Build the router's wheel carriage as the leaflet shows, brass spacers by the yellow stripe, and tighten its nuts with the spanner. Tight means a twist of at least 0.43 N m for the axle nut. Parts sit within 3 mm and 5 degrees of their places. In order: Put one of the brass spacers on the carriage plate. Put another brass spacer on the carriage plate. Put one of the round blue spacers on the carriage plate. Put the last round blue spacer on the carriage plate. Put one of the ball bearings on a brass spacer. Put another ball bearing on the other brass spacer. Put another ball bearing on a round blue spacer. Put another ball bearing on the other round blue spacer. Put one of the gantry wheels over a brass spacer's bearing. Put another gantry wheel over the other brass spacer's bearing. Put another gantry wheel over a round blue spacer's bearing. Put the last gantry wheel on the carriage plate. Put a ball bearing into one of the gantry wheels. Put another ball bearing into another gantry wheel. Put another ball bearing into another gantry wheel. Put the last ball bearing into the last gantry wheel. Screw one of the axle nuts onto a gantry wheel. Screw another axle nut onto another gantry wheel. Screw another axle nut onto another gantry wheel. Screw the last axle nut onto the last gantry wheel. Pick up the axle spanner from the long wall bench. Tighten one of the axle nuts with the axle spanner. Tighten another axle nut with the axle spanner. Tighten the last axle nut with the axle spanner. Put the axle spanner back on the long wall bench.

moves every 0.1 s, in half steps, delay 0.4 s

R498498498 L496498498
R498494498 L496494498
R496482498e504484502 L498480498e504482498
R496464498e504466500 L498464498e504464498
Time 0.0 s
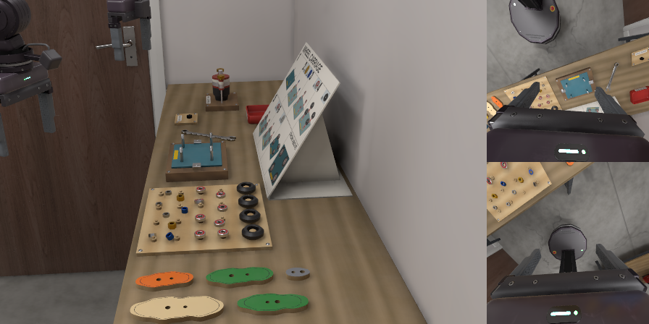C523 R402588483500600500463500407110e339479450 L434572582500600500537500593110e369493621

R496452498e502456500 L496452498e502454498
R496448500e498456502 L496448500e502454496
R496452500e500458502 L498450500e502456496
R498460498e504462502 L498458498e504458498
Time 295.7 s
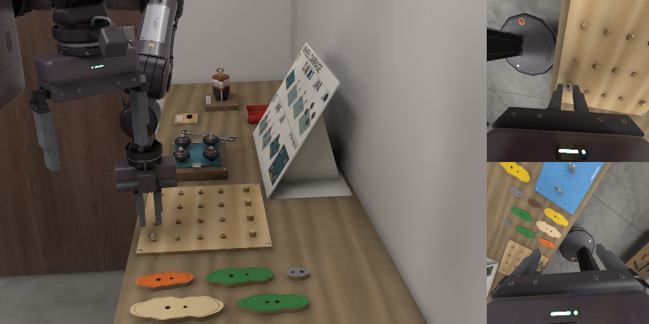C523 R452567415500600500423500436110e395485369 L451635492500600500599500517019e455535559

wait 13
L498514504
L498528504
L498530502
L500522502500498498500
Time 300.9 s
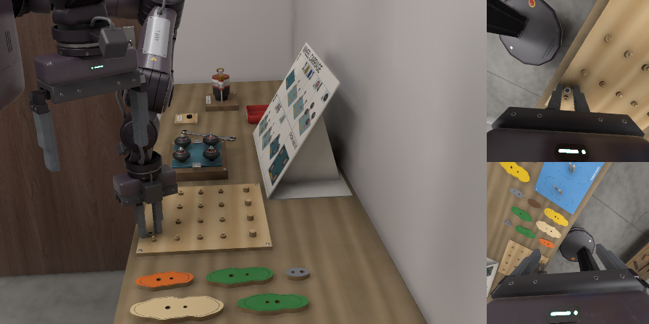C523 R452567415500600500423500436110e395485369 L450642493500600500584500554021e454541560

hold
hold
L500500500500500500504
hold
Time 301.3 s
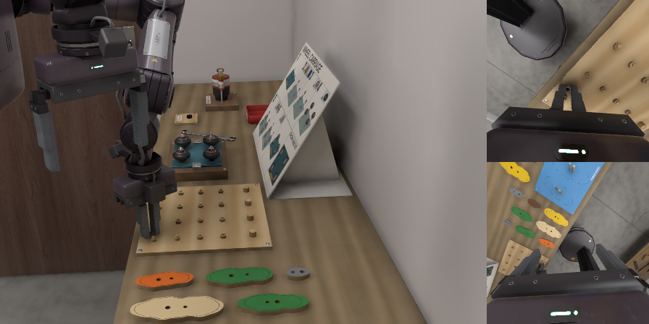C523 R452567415500600500423500436110e394485369 L450642493500600500577500564012e453543560

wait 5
L498474502
L498446506500496498500e503470512
L501426518500484500500e503442520
L506420534500472500500e500416532
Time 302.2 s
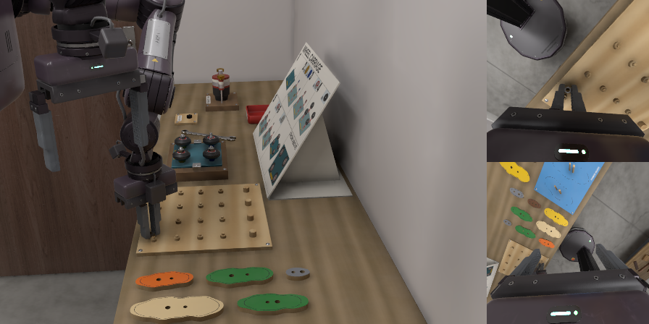C523 R452567415500600500423500436110e395485369 L450642493500600500577500564012e453543560

L512432561500468500500e486426555
L516450585500466500500e466452583
L521474603500464500500e453480596
L526490610500464502500e444492592
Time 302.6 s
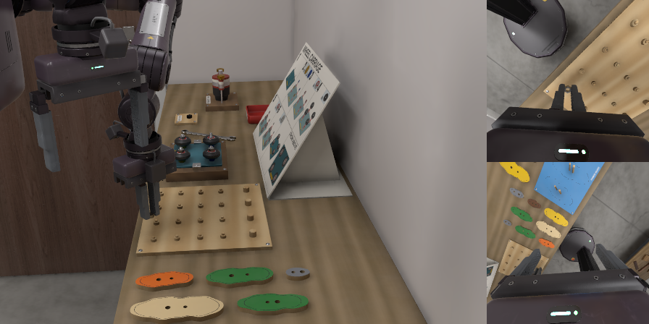C523 R452567415500600500423500436110e395485369 L451630495500600500571500570012e454536563

L526496610500464500500e438496587
L526500610500462500500e431498581
L524500611500462500500e431500569
L526498608500464500500
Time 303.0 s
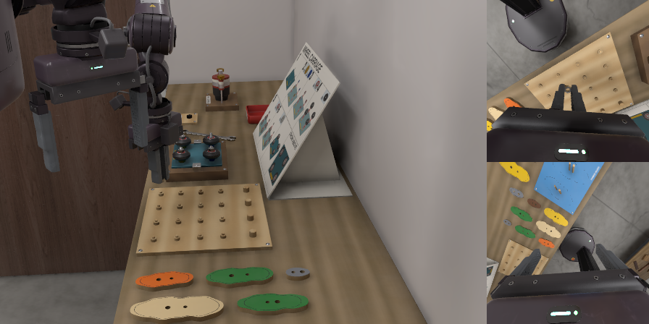C523 R452567415500600500423500436110e395485369 L456621514500600500550500586012e447525579

L526498608502464498500
L526500610502462500500
L528498610500462500500
L526498610500464500500
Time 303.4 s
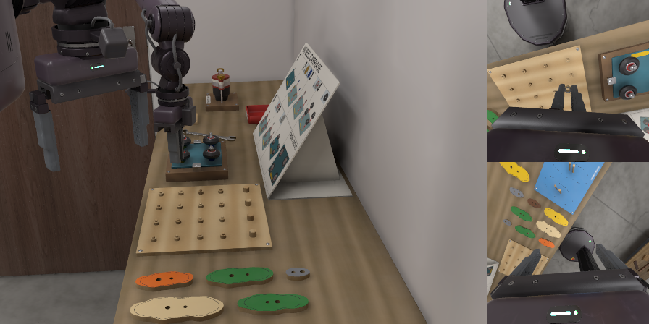C523 R452567416500600500423500436110e394486369 L461620539500600499524501597012e432524598

L524500609502464500500
L523500607502464500500
Re504500502 L525500602502464498500e482496507
L523502593500468498500
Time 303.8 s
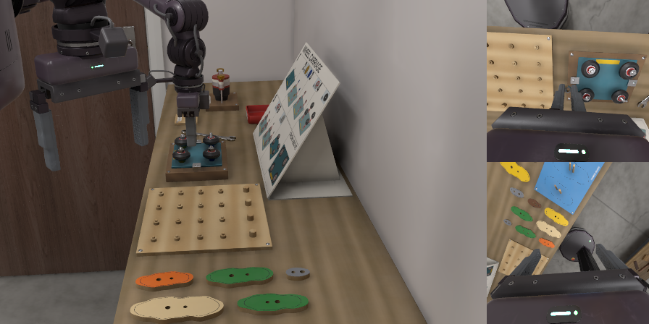C523 R452567416500600500423500436110e395485369 L468620563500600499496501600012e417525608

L517508577500474500500
L512514557502480500500
L508516533502488500500
L501514512
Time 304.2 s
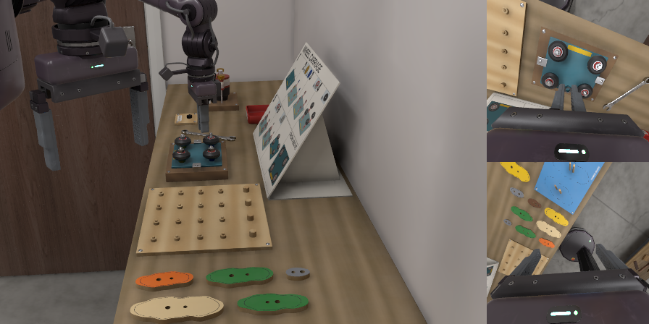C523 R452567416500600500423500436110e395485369 L473621587500600500469500595012e409526611

L498508500
hold
hold
hold
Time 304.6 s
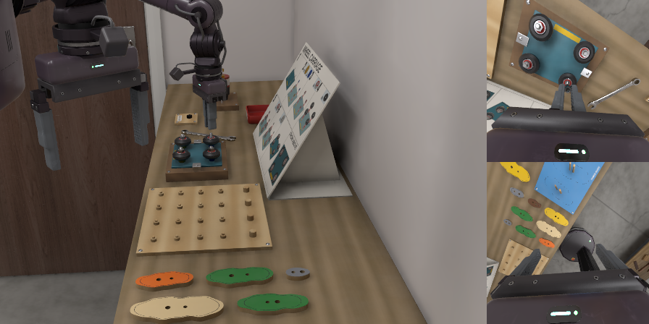C523 R452567416500600500423500436110e395485369 L476624598500600500457500590012e409526611

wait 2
L498498496
L498496494
hold
L498498498
hold
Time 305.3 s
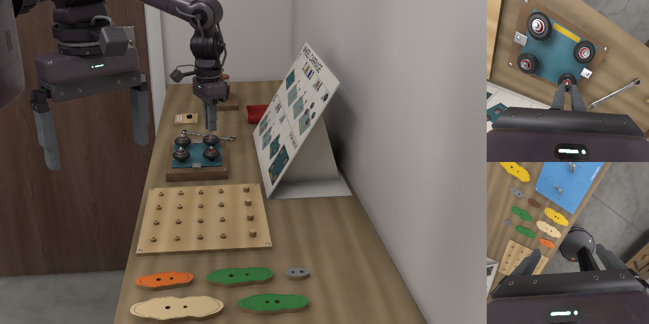C523 R452567416500600500423500436110e395485369 L476625598500600500457500590012e409527611

hold
L498502498
L498508498
L496510498
L496510498
L498508498
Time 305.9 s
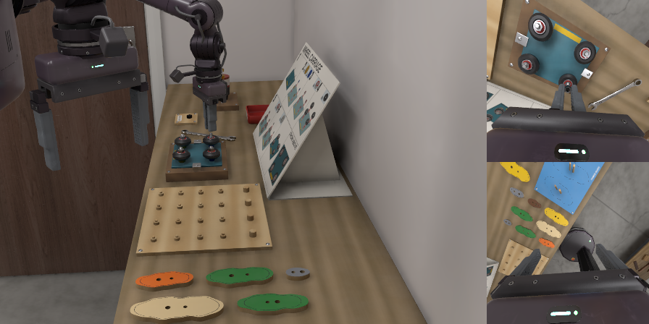C523 R452567416500600500423500436110e395485369 L476625597500600500457500590012e409527611

L498508500
hold
L498500498
hold
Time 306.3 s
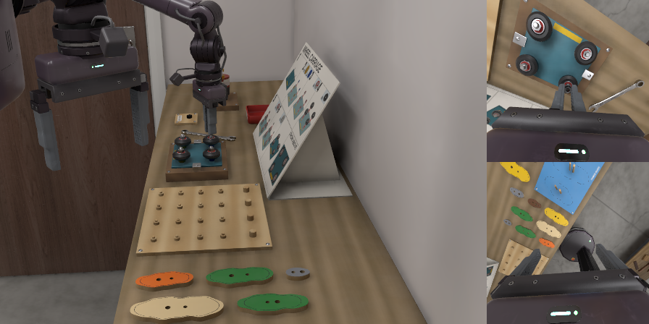C523 R452567416500600500423500436110e395485369 L476627597500600500457500590012e410527611

hold
L498500498500542498500
L498500500500584498500
L498500500500598500500e506492496
L498500500500600500500
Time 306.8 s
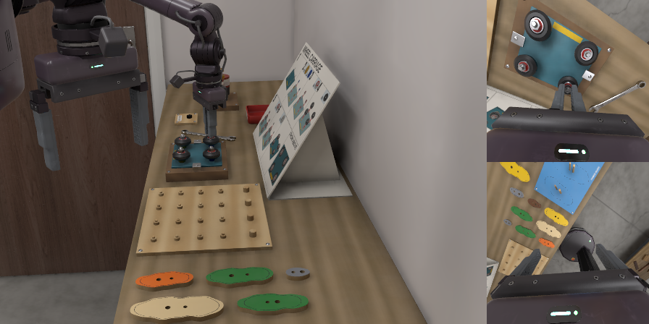C523 R452567416500600500423500436110e395485369 L476628597500600500457500590012e410527611

L498500500500602500500
L498500498500600500500
L498500498500600500500
L498500498500600500500
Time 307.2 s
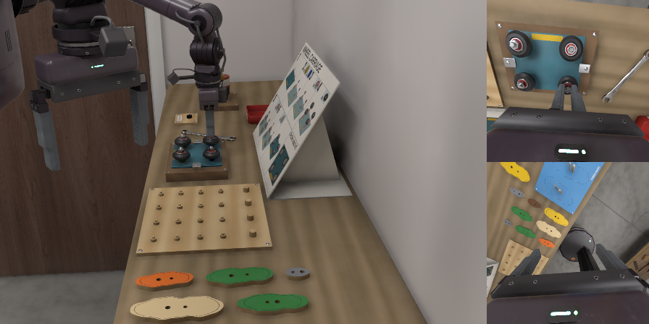C523 R452567416500600500423500436110e395485369 L476629597500600500505500600012e410527611

L498500498500600500500
L498500498502600500500
L498500498500600500500
L498500498500600500500
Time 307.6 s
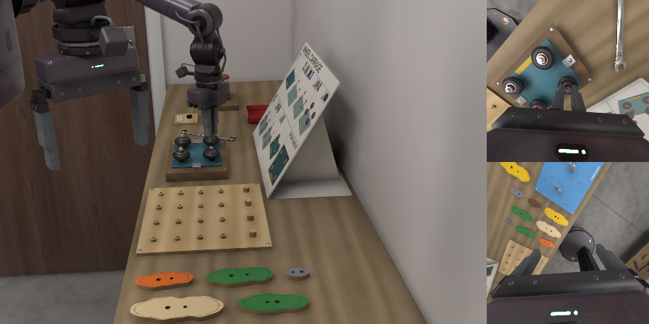C523 R452567416500600500423500436110e395485369 L476629597500600500573500569012e411526611

L498500498500600500500
L498500498500600500500
L498500498500600500500
L498500498500600500500
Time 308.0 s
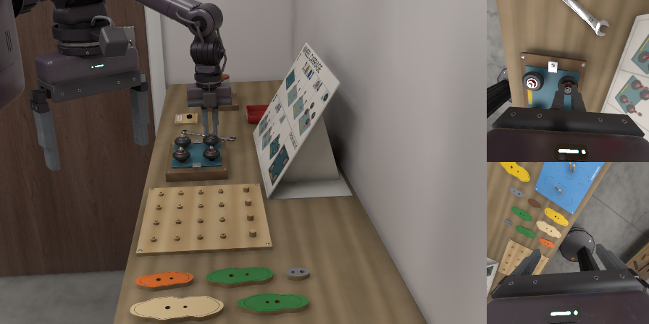C523 R452567416500600500423500436110e395485369 L476629597500600500600500500012e411526610

L498500498500600500500
L498500498500600500500
L498500498500602500500
L498500498500600500500
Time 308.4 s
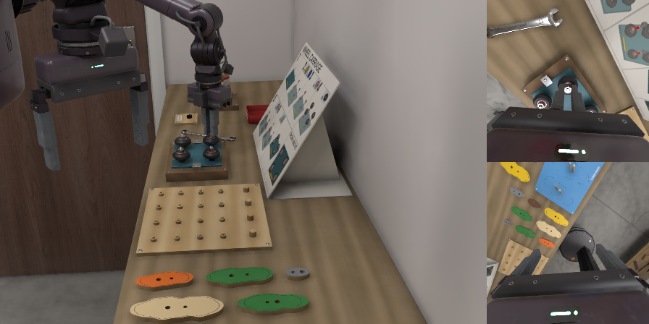C523 R452567416500600500423500436110e395485369 L476629597500600500573500431012e411526610

Re504498504 L498500498500600500500e502506500
L498500498500600500500
L498500498500600500500
L498500498500600500500
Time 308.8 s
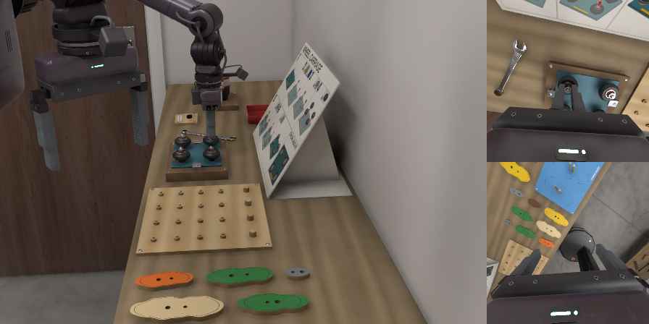C523 R452567416500600500423500436110e395485369 L476629597500600500505500400012e412525610

L498500498500600500500
L498500498500594500510
L498500498500558500507
L498500498500520500500
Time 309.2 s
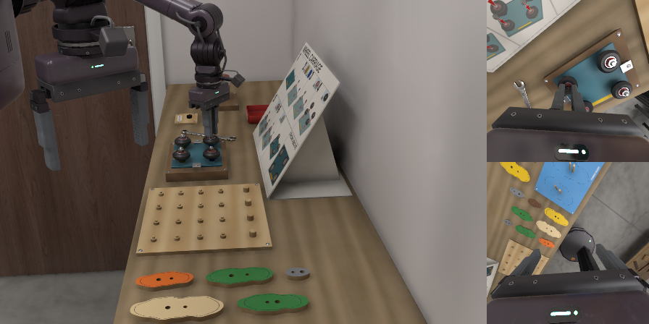C523 R452567416500600500423500436110e395485369 L476629597500600500435500424012e411526610

hold
hold
hold
hold
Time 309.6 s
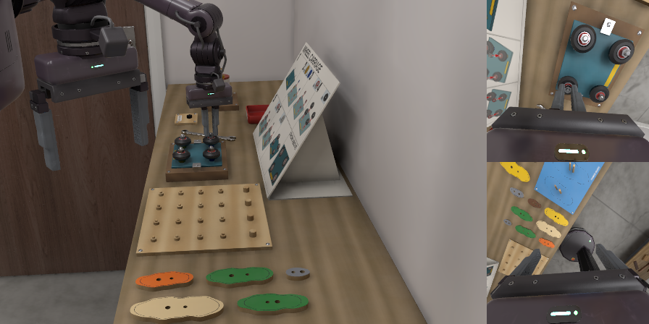C523 R452567416500600500423500436110e395485369 L476629597500600500403500477012e411525610

hold
L498496500500456500500
L498496500500410500500
L498498500500394500500
L498500498500394500500e504500498
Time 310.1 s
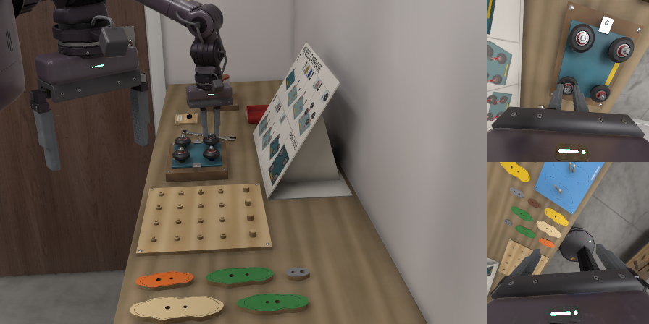C523 R452567416500600500423500436110e395485369 L476629597500600500402500478019e412525610

L498498498500394498500
L498496498500394498500
L496498498500394500500
L498498498500394500500
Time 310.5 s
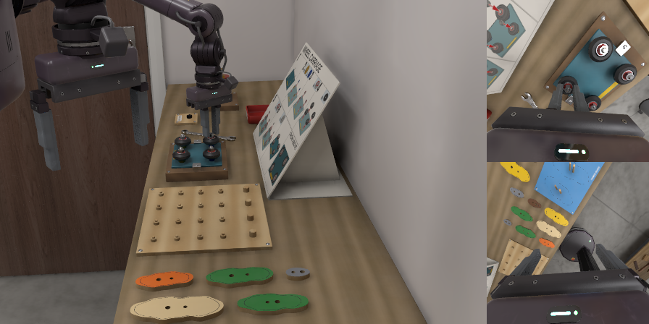C523 R452567416500600500423500436110e395485369 L476629597500600500427500432019e411527610

L498498500500394500500
L498498500500394500500e506500500
L498498498500394500500
L498498498500394500500
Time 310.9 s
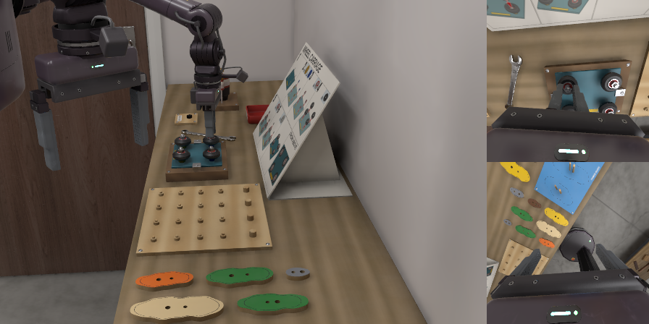C523 R452567416500600500423500436110e395485369 L476629597500600500499500400019e410527611

L496500498500394500500
L498498498500394500500
L498498498500394500500
L498498498500394500500e504502498
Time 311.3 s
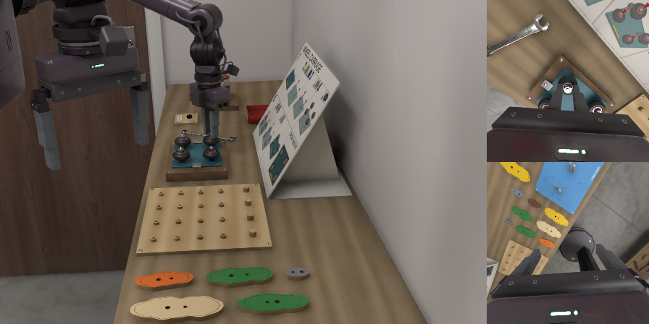C523 R452567416500600500423500436110e395485369 L476629597501600500571499430019e410528611

L498498498500394500500
L498498498500394500500
L498498498500394500500
L498498500500392500500e506498500
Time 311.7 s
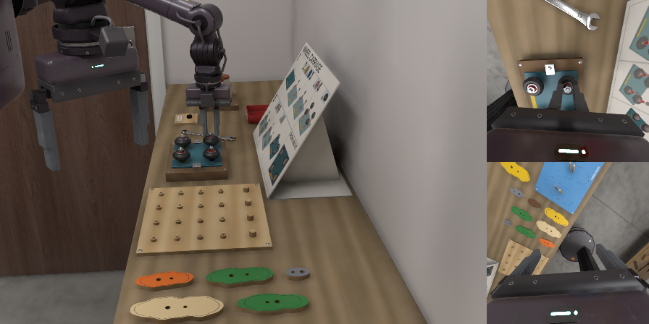C523 R452567416500600500423500436110e395485369 L476629597500600500600500503019e410530611

L498498500500394500500
L500496498500394500500
L496498498500394500500
L498498498500394498500
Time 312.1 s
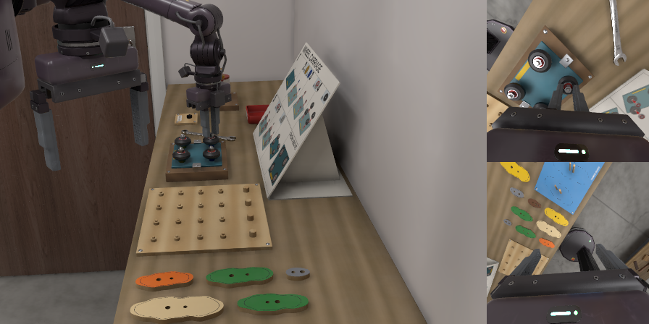C523 R452567416500600500423500436110e395485369 L476629597500600500567500574019e409530611

L498498498500394500500
L498498498500400500500
L498498498500438500500
hold
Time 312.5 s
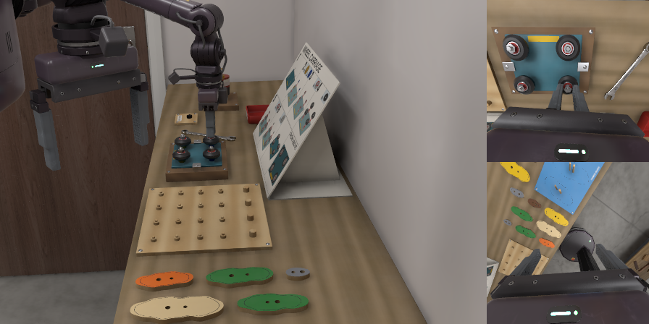C523 R452567416500600500423500436110e394486369 L476629597500600500493500600019e409531611

hold
L498498498500500498491
hold
L498498498500500500500
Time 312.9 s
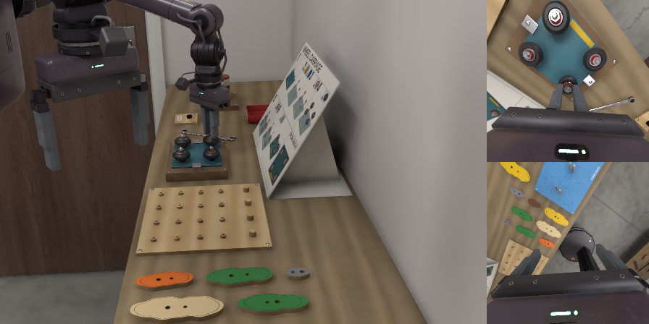C523 R452567416500600500423500436110e394486369 L476629597500600500433500574019e409532611

hold
L498498498
hold
hold
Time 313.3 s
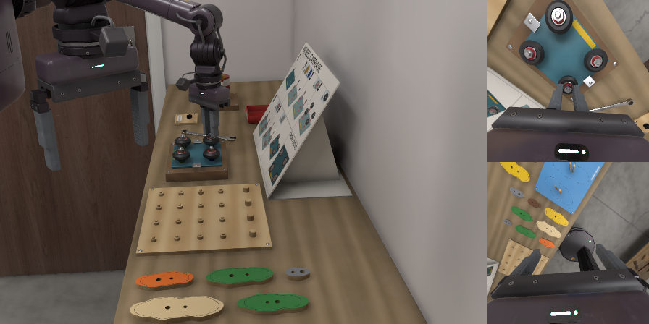C523 R452567416500600500423500436110e394486369 L476629597501600500432500573019e409532611

hold
L498498498500544500500e508492497
L498498498500590500500
L498498498500606500500
L498498498500606500500
L498498498500606500500
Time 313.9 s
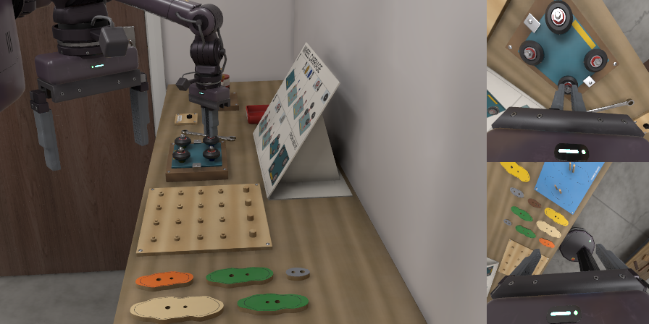C523 R452567416500600500423500436110e394486369 L476629597500600500432500573012e409532611

L498498498500606500500
L498498498500606500500
L498498498500606500500e508492497
L498498498500606498500
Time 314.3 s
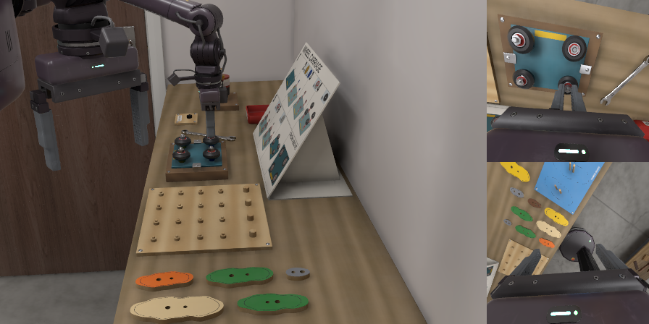C523 R452567416500600500423500436110e395485369 L476629597500600500498500600012e409531611

L498498498500606498500
L498498498502606500500
L498498498502606500500
L498498498500606500500e506492498
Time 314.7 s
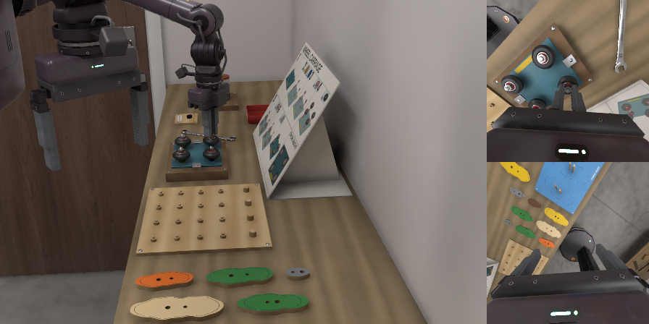C523 R452567416500600500423500436110e395485369 L476629597500600500571500570012e410530611

L498498498500606500500
L498498498500606500500
L498498498500606500500
L498498498500608500500
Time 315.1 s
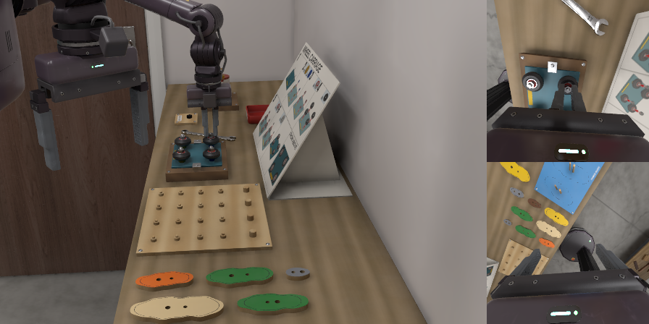C523 R452567416500600500423500436110e395485369 L476629597500600500600500498012e410530611

L498498498500606498500e504492500
L498498498500606498500
L498498498500606500500
L498498498500606500500
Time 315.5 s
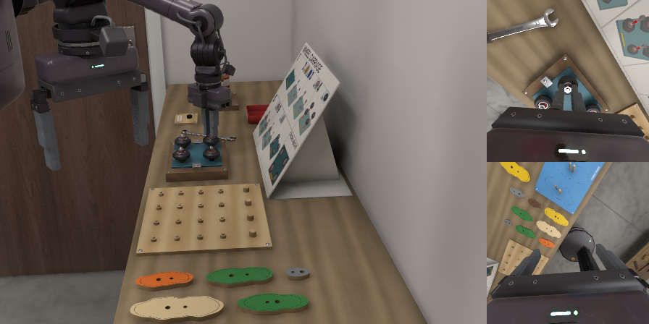C523 R452567416500600500423500436110e395485369 L476629597500600500568500426012e410528611

L498498498500606500500
Re504500502 L498498498500606500500e510490495
L498498498500606500500
L498498498500606500500
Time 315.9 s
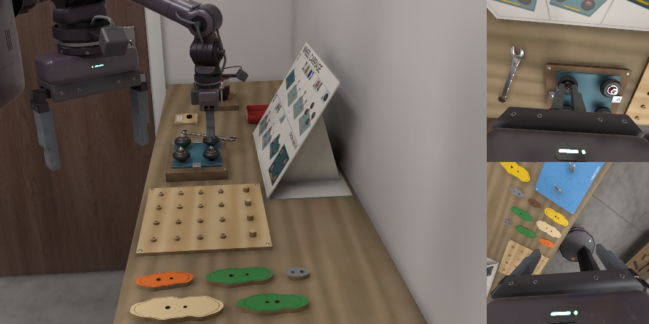C523 R452567416500600500423500436110e395485369 L476629597500600500493500400012e410527611

L498498498500598500506
L498498498500562500500
hold
hold
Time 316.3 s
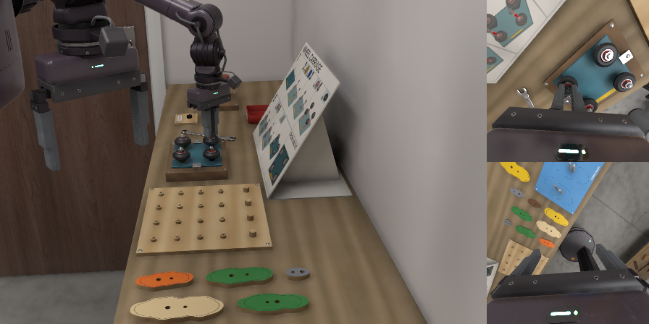C523 R452567416500600500423500436110e395485369 L476629597500600500424500436012e411526610

hold
hold
L498498500500456500500
L498498500500412500500
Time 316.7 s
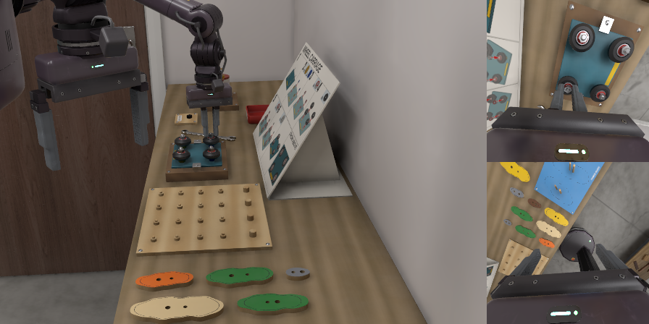C523 R452567416500600500423500436110e395485369 L476629597500600500402500478018e411525610

L496498498500396500500e502500498
L498498498500394500500
L498498498502394500500
L498498498502394500500
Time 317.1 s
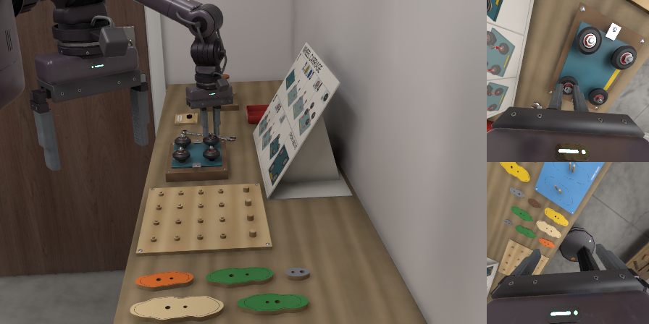C523 R452567416500600500423500436110e395485369 L476629597500600500410500456018e411526610

L498498498500394498500
L498498498500392498500
L498498498500394500500
Re502498502 L498498500500394500500e508500497
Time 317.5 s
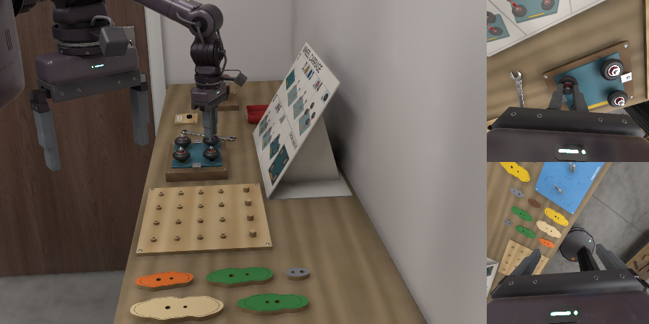C523 R452567416500600500423500436110e395485369 L476629597500600500469500405018e411527610

L498498500500394500500
L498496498500394500500
L496498498500394500500
L498498498500394500500
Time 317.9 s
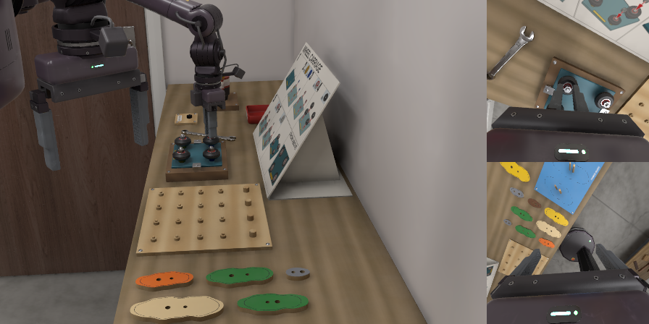C523 R452567416500600500423500436110e395485369 L476629597500600500547500412018e410528611

L498498498500394500500
L498498498500394500500
L498498498500394500500e506498500
L498498500500392500500
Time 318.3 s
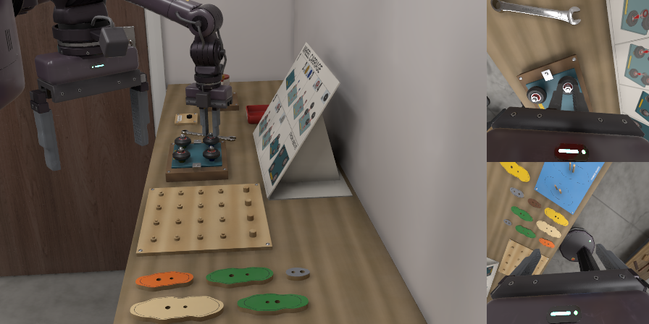C523 R452567416500600500423500436110e395485369 L476629597500600500596500473018e410529611

L498496498500394500500
L496498498500394500500
L498500498500394500500
L500498498500394500500
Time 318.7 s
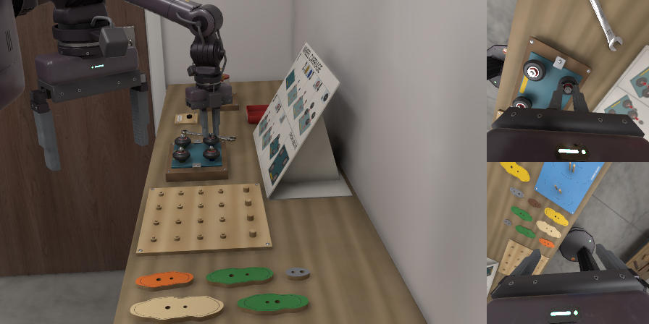C523 R452567416500600500423500436110e395485369 L476629597500600500586500551018e410530611

L500498498500394500500
L498498498500394500500e506500498
L496498500500394500500
L498498500500400498500
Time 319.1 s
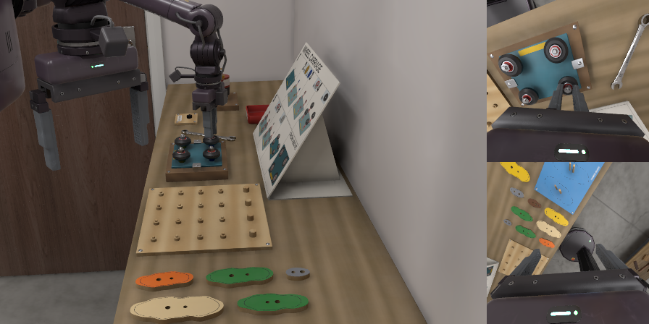C523 R452567416500600500423500436110e394486369 L476629597500600500523500597018e409531611

L498498498500438500500
L498498498500478500500
hold
L496498498500500500491
